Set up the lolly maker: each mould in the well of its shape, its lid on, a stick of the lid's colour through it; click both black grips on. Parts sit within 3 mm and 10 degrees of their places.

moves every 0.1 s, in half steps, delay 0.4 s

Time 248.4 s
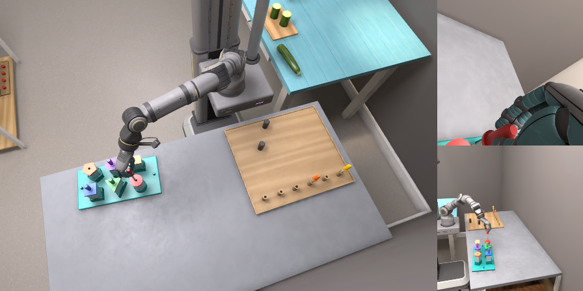C566 R431741330499600497448497415008t513529604i521549605m506549605e504701403

R500506500
R500508500
R500510500
R500510500
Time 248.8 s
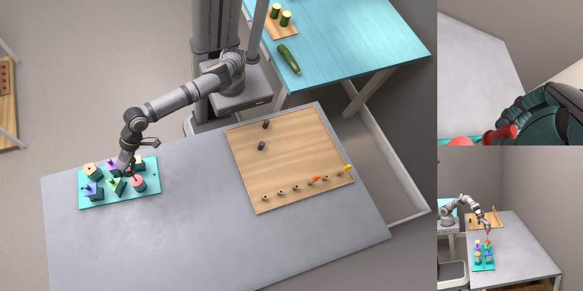C566 R431742331499600497448497415008t513529604i521549605m506549605e505701403

hold
hold
hold
R500510497502500499500
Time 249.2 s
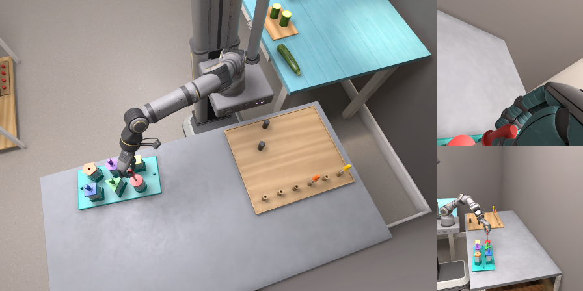C566 R431744331499600497448497415008t513529604i521549605m506549605e505701403

R502524496
R502544496503500500500
R500554497
R500558500
R500554500
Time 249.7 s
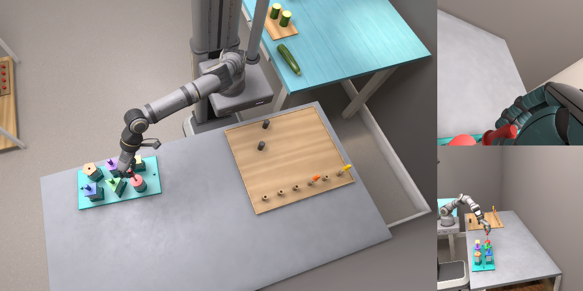C566 R431745331499600497448497415008t513529604i521549605m506549605e505701403

R500544500
R502532499
R500520500
R500512500
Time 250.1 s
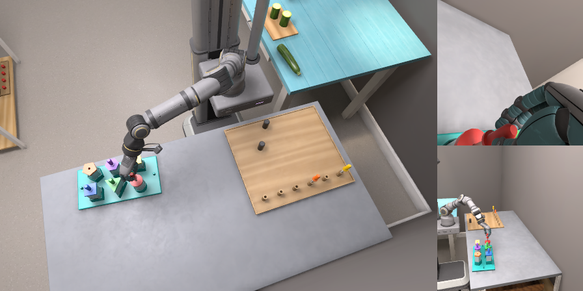C566 R431754330499600498448498415008t513529604i521549605m506549605e506703401

hold
hold
R502498499t501510497i498495498m499493497
Rt500504499i499498499m500498499
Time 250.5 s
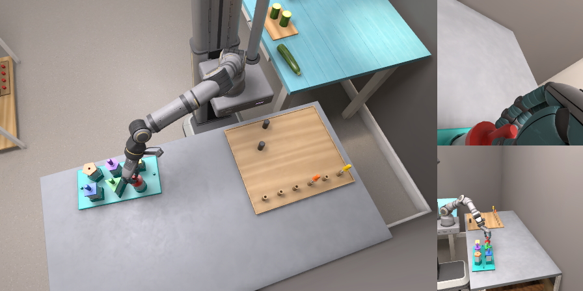C566 R431760330499600498448498415008t513529604i521549605m506549605e506704401

R502496499t500499500i500501500m500501500
Rt500499500m500502500
Rt500499500i500502500m500502500
R500496500t500498500i500502500m500502500
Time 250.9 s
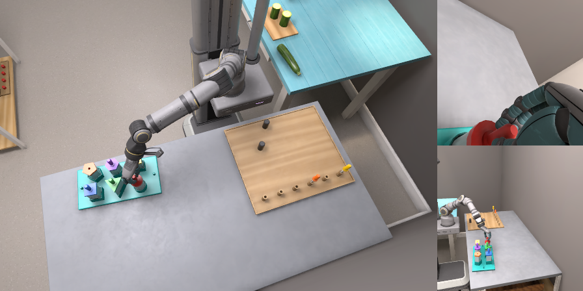C566 R431760330499600498448498415009t512528604i520549605m506549605e506704400

R500482500t500494500i500507500m500506500
R503464500t500489500i500511500m500511500
R510440503t500487500i500514500m500514500
R524424502500498500500
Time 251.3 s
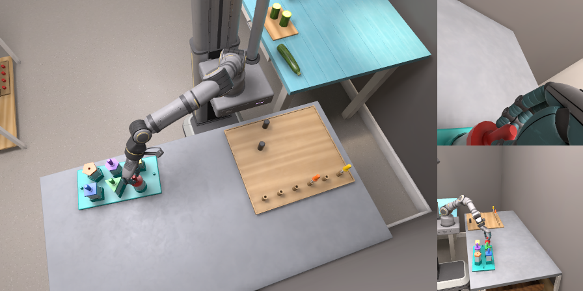C566 R431760330499600498448498415013t512526604i521551605m506552605e506704401

R558428503500496500500e545462516
R592442508502492499500e571452524
R621464510502486499500e588444536
R633478512502482499500e585442548
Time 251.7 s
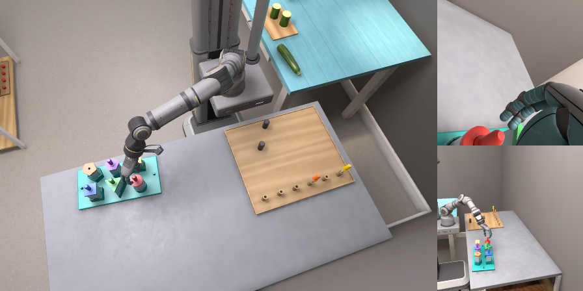C566 R432751331499600498448498415039t512514605i521566605m506566605e507701402

R635492512502478499500e578446556
R637500511502476499500e567452562
R637506511502476499500e559458563
R637510511502476499500e550462565
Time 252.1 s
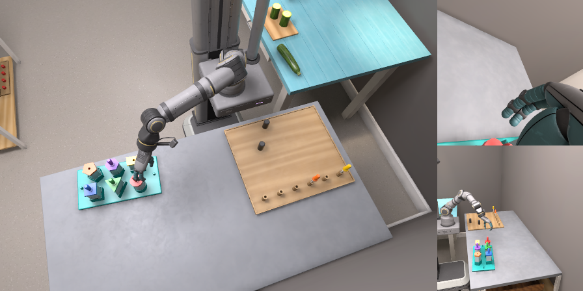C566 R448744332499600498453498412043t512512605i521567605m506567605e517695406

R635510512502476499500e543468566
R635510512502476499500e534472564
R637510511502476499500e529478561
R637510511500476500500e525482556
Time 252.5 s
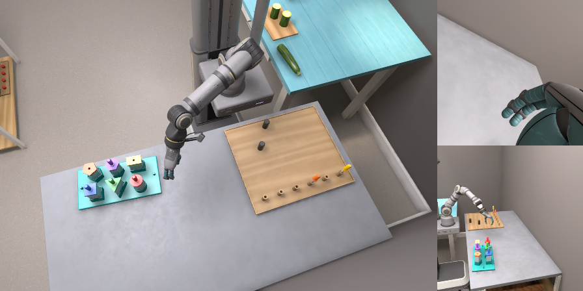C566 R472743334499600498465498406043t512512605i521567605m506567605e529686416

R637512511500476500500
R637512511502476499500
R637510511502476499500
R637510511502476499500
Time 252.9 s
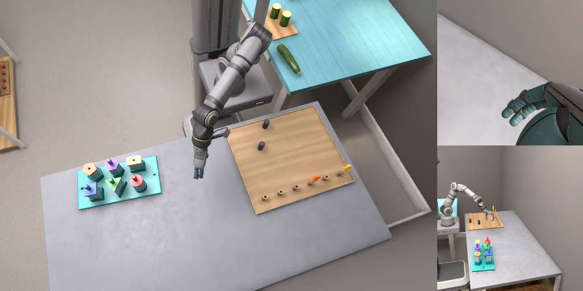C566 R499745337500600498481498402043t512512605i521567605m506567605e537680430

R637510511502474499500
R635510512502474499500e531504524
R637510511500476500500
R637510511500476500500
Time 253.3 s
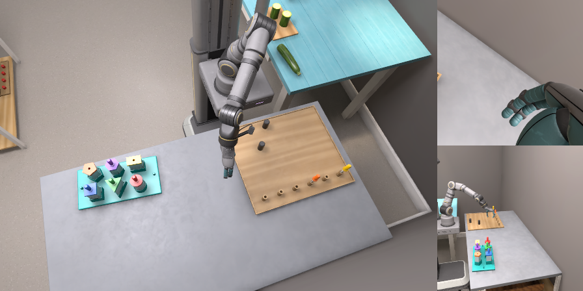C566 R520747339500600499494499400043t512512605i521567605m506567605e540678437

R637510511500476500500
R634510511502476499500
R634512511502476499500
R634512511502476499500
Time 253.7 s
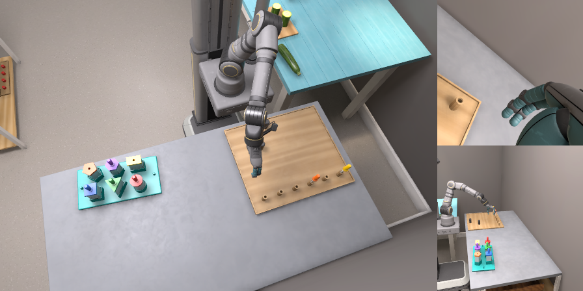C566 R548749341500600499511499401043t512512605i521567605m506567605e547679442

R634510511499476498500e543526500
R635510512499476498500
R637510511499476498500
R637510511502476499500
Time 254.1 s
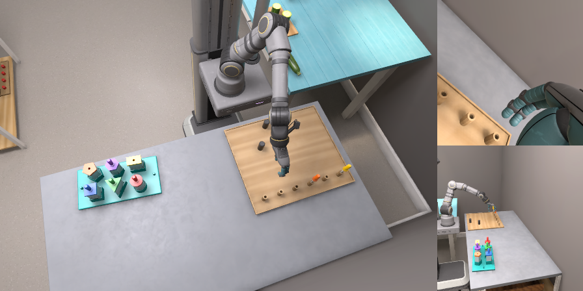C566 R569751343500600500523500403043t512512605i521567605m506567605e551681443

R634510511502476499500
R634510511502476499500
R634510511500476500500e548552481
R634510511499480498500
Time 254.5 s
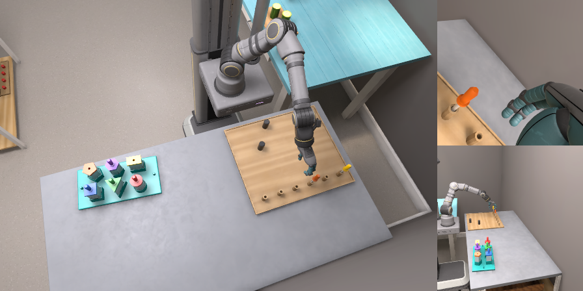C566 R596753346500600499539499408043t512512605i521567605m506567605e561688442

R631510510499484498500
R621510510499488498500
R597508509
R569504505
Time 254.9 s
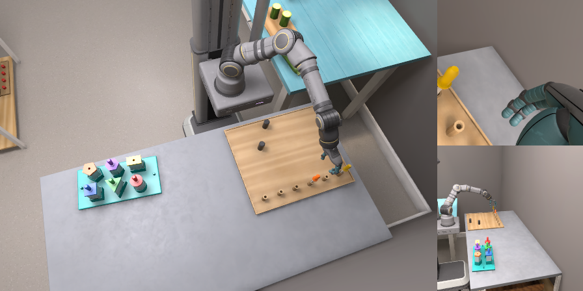C566 R617755347499600500550500414043t512512605i521567605m506567605e567694439

R537502502
hold
R503498500
hold
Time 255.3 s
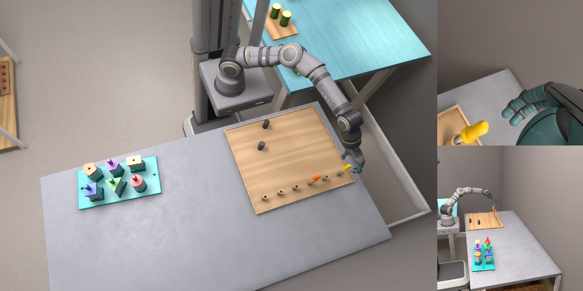C566 R637757349499600500556500417043t512512605i521567605m506567605e575705434

hold
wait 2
R496498498
R494498499
hold
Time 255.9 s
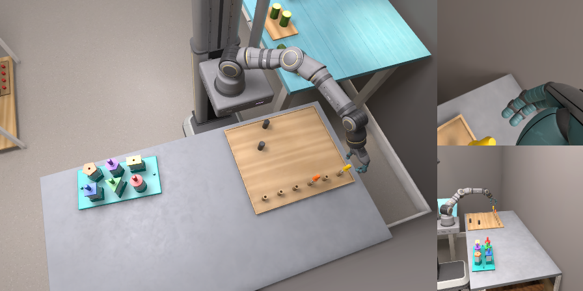C566 R641757350500600499556499417043t512512605i521567605m506567605e576709432

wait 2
R498514497502500499500t501503500i499497500m499497500
R498532497t501509500i499491500m499492500
R498544497t500512500i500488500m500488500
R497544500t500512500i500488500m500488500
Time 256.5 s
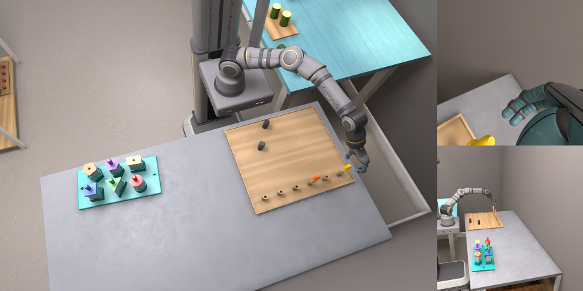C566 R640757350500600499556499417043t512512605i521567605m506567605e576708433

R497536500t500511500i500489500m500488500
R497528500t500504500i500494500m500495500
Rt500504500i500495500m500495500
R499506498t500503499i500498499m500499499
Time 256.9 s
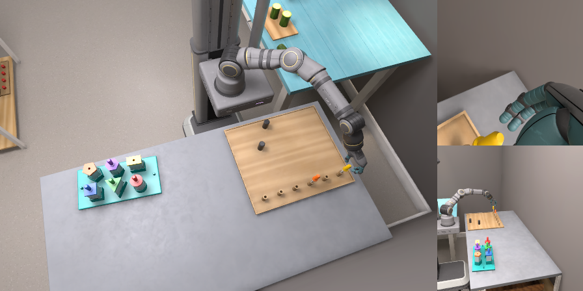C566 R640763350500600500556500417021t513522605i520556606m505556605e576710432

Rt501509497i499496498m500496498
Rt501515494i499494497m500494497
hold
R497496500t501514495i499493498m499493497
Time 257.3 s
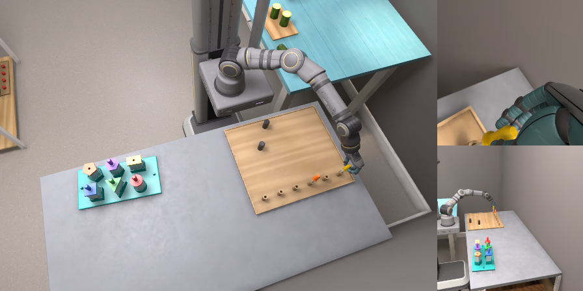C566 R640767350500600500556500417011t513527605i520550606m505550605e577710433

R497482500i498493498
R497464500
R494438499
R486420498e490478503
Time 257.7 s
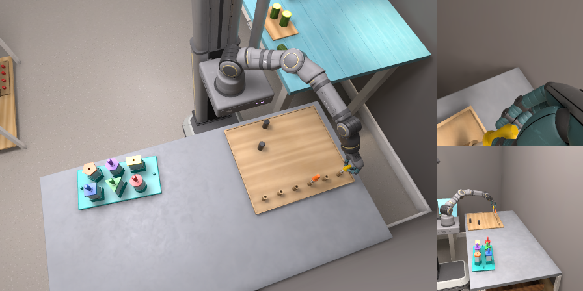C566 R640767349500600500556500417008t513529604i521549605m506550605e577711432

R457420500
R424434500500502500500
R392454500500506500500
R374470500500508500500
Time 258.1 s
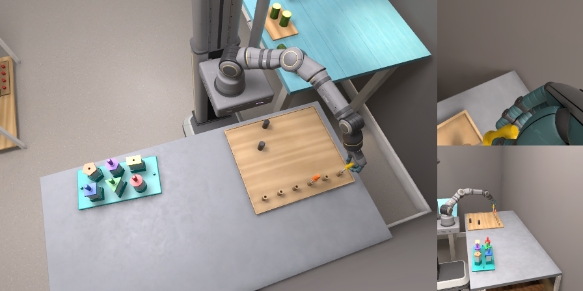C566 R640760349500600500556500417008t513529604i520549605m505550605e576709432

R366482502500510500500
R363488502501512502500e443438534
R361490503501512502500e442446529
R362490500501512502500e438452525
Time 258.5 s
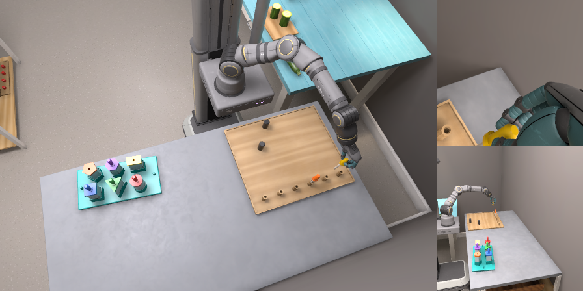C566 R624748349501600499554499416008t513529604i520549605m505550605e569696439

R362490500500512500500e435454520
R362492500500512500500
R364490501500514500500
R364490501500514500500
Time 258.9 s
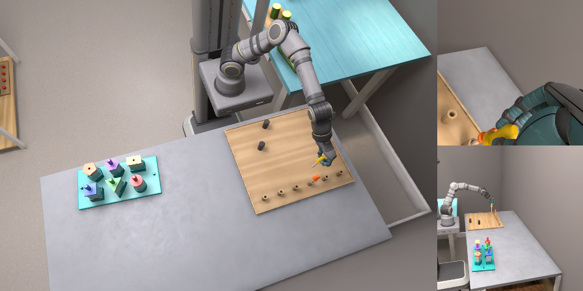C566 R603747350501600499549499413008t513529604i520549605m505550605e561687443

R364490501501514502500
R363490499501512502500e426478512
R364492501501512502500e436484511
R364494501500512500500e455490514
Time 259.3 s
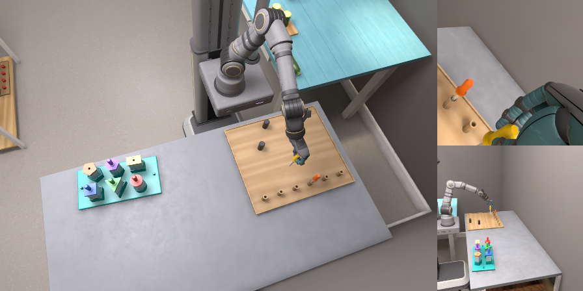C566 R579745350501600499542498409008t513529604i520549605m505550605e548679446

R364492501500514500500e475494514
R363490502500514500500
R363490502500514500500
R363490502500514500500
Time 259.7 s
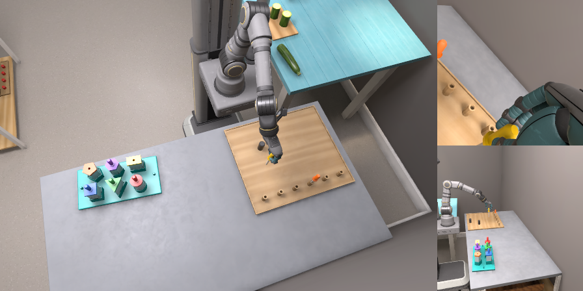C566 R555743350501600499535498406008t513529604i520549605m505550605e535675448

R362490500500514500500t500513495
R362490500500512500500
R363490499498512501500
R364492501498512501500
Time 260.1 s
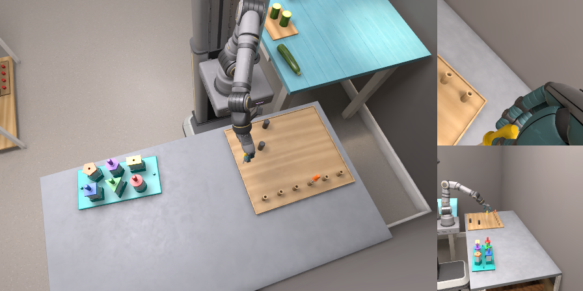C566 R531742350502600498527498404008t513529604i520549605m505550605e531674450

R364490501500514500500
R364490501500514500500
R364490501500514500500
R364492501500512500500e410518498
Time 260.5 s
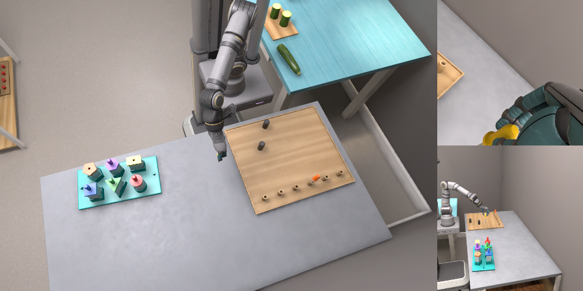C566 R507740350502600498520497402008t512529604i520549605m505550605e524673447

R364492501500514500500e406524499
R364492501498514501500e406532499
R366490502498514501500e412536497
R364490501498512501500e412544494
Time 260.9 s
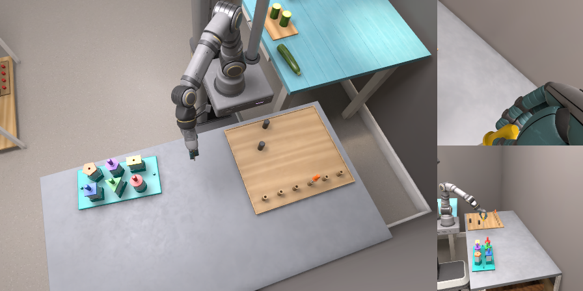C566 R480738350502600498511497401008t512529604i520549605m505550605e507675445

R366492499498512501500e413552488
R366496499498510501500e415562484
R372504500501508502500e420568478
R382512500501506502500e427572473
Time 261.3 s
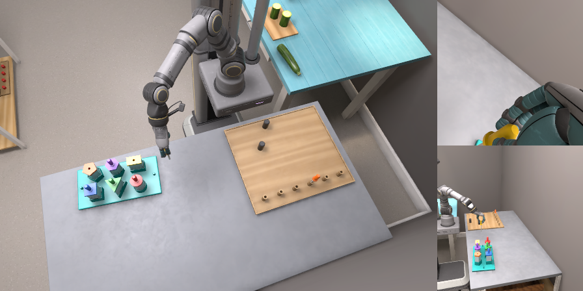C566 R459737350502600497504497400008t512529604i520549605m505550605e495680445

R412524500e446560479
R444530500
R476522501
hold
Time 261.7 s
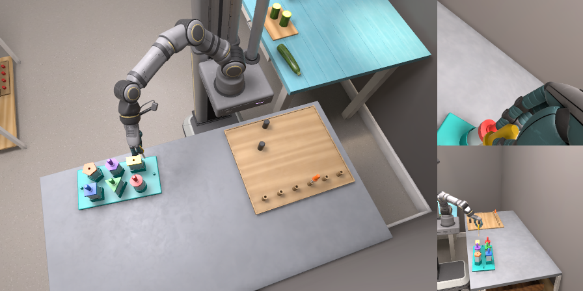C566 R435737350502600497498497400008t512529604i520549605m505550605e480690442

R499502498
hold
hold
hold
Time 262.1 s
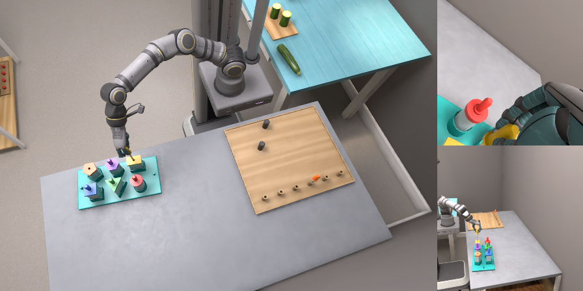C566 R425741351501600497497497400008t512529604i520549605m505550605e472699439

hold
R504498499
R506498498
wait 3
R502500499
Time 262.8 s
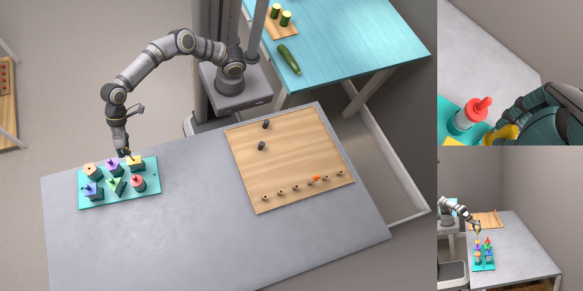C566 R426741350501600497497497400008t512529604i520549605m505550605e472699439

R503502498
R503506498
R503508498
R502508499
R502506499
R502506499
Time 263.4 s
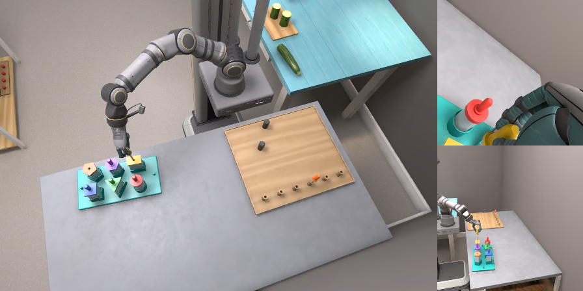C566 R426741350501600497497497400008t512529604i520549605m505550605e472698439

R502508499
R502510499
hold
R502504499
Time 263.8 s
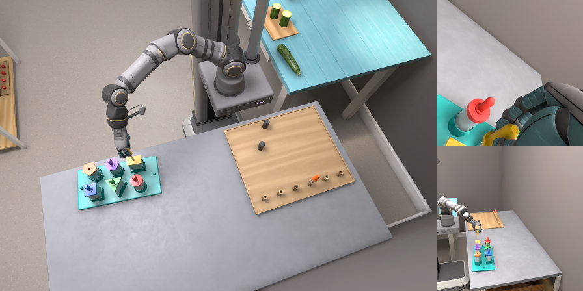C566 R426743350501600497497497400008t512529604i520549605m505550605e472699439

hold
Rt501512496i499492497m500492497
hold
R502500499
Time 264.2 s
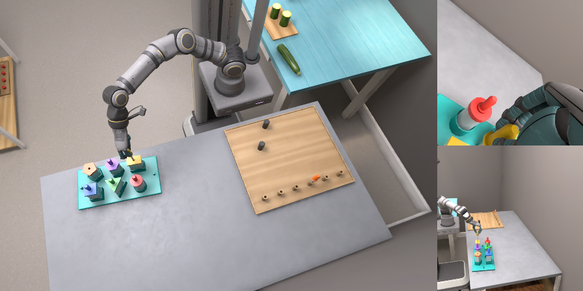C566 R426744350501600497497497400008t512529604i520549605m505550605e472699440

R501512502497500500500
R501524504494500499500
R501542504
R501554502
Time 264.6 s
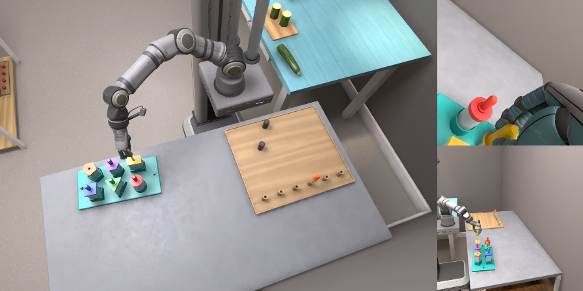C566 R426744350501600497497497400008t512529604i520548605m505549605e472699440

R502558499
R502554499
R502542499
R503532500
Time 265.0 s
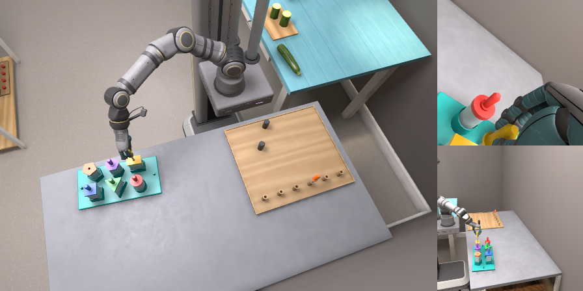C566 R426749351502600494497494400008t512529604i520548605m505549605e470700442

R500520500
R502512499
R502506499
R502502499
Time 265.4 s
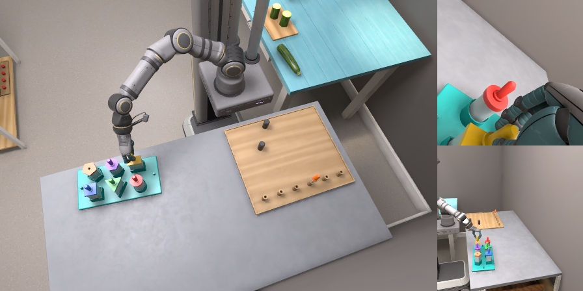C566 R426758351502600494497494400008t512529604i520548605m505549605e469702443

hold
hold
R502500499t501507498i499496499m500496498
R502498499t499500500i500499500m500499500
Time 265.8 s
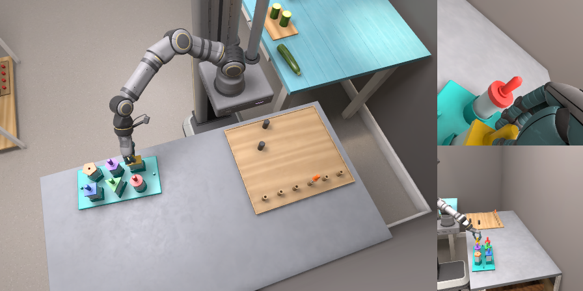C566 R426760351502600494497494400007t512529604i520548605m505549605e468703443

Rt500499500i500501500m500501500
Rt500499500i500502500m500502500
Rt500499500i500503500m500502500
R502496499t500498500i500503500m500503500
R502482499t500491500i500510500m500509500
R502464499t501486500i500515500m500514500
R510446500i500513500m500512500
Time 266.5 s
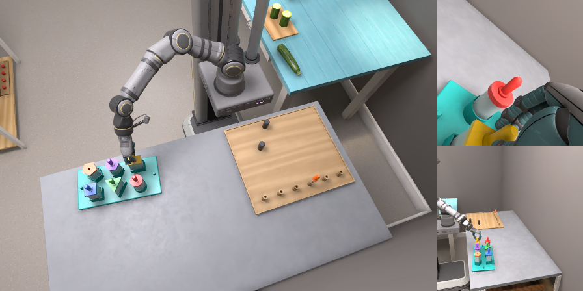C566 R426760351502600494497494400011t512526604i521549605m505551605e468703443

R523434500i499508500
R557440502e539450515
R591458504e554436524
R620478502
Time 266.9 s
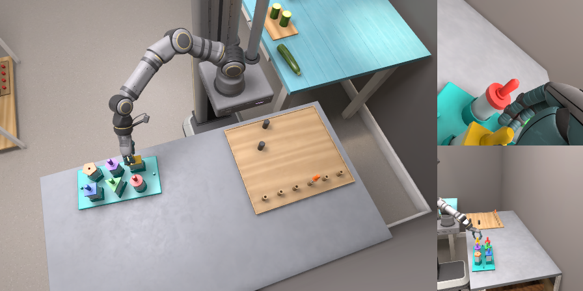C566 R426758351502600494497494400028t512519604i521559605m505560605e469702443

R631492503502498499500
R635502505
R636506507502496499500
R635508505
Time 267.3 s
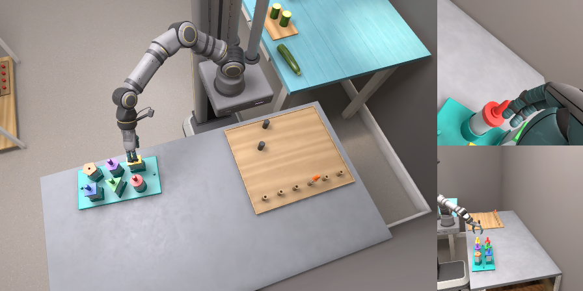C566 R435748351501600494497494400042t513512604i520567605m505567605e475694445

R635510505503496500500
R634510503e585462503
R635508502
R634508501502498499500
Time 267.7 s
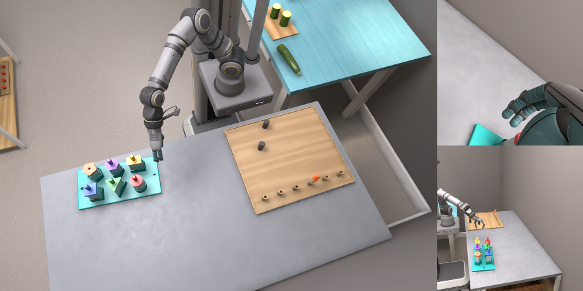C566 R458747352502600494498494400042t513512604i520567605m505567605e487684450

R636512499502496499500
R634512498503496500500
R636510494
R637508491502496499500
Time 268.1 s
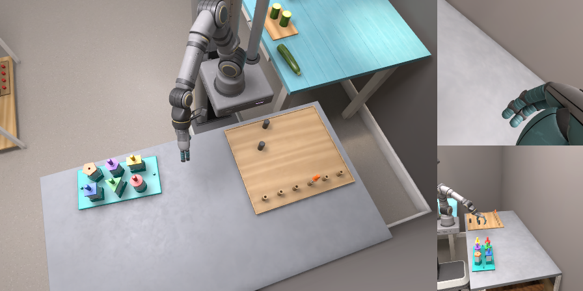C566 R482748353501600495500495400042t513512604i520567605m505567605e501676452

R638506490502496499500
R637506488
R636506487502498499500
R636508484502498499500
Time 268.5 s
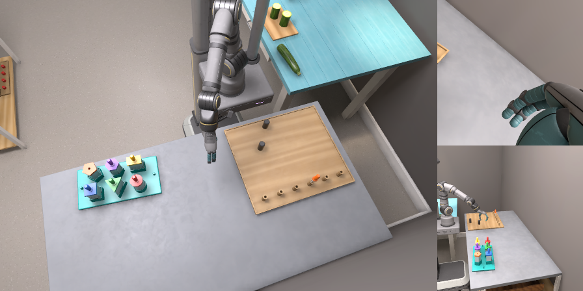C566 R505750353500600497501497400042t513512604i520567605m505567605e512674452

R635508482502496499500
R635508479
R633508476
R632508475500498500500
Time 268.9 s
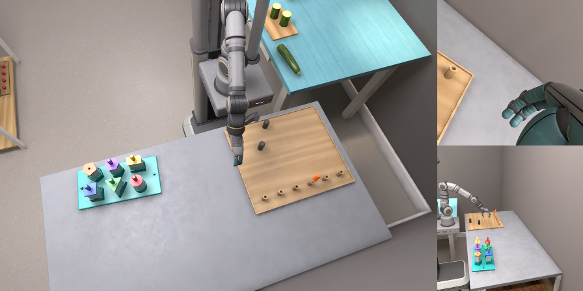C566 R532752351500600498503498400042t513512604i520567605m505567605e520673448

R632508475
R632508475502496499500
R632508472e579532462
R631508470502496499500
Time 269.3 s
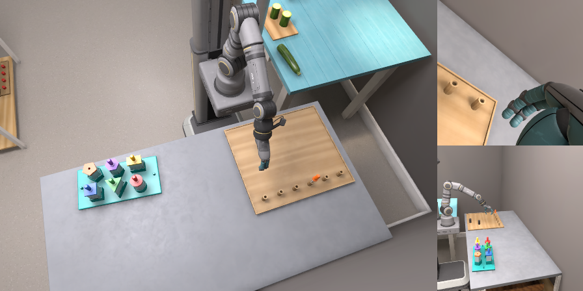C566 R553753348500600499504499400042t513512604i520567605m505567605e527674443

R631508473
R626508474500498500500
R617506476
R594506481
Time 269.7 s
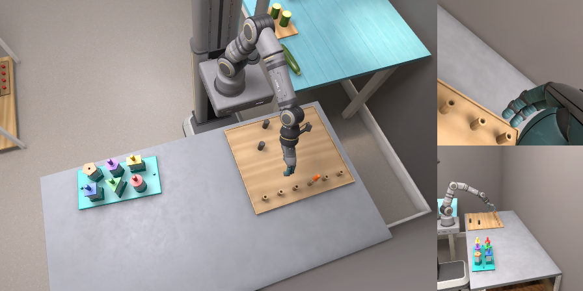C566 R576755344500600499506499400042t513512604i520567605m505567605e540679436

R565504486
R534502492
R515498496
R503498498
